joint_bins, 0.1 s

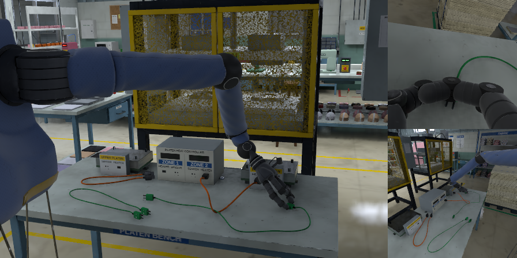R joints 90 41 -140 63 -83 -11 -56, 713 -797 23, -31 -70 -64, -95 21 23, 0, tips 0 -18 168, 15 -25 126, -15 28 178. Torso joints 823. Base. Camera -834 -929 700, 92 30 -24, 31 -95 -3

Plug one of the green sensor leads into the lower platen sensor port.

128 127 128 127 128 129 121 0 128 128 128 128 128 128 128 128 128 128 128 128 128
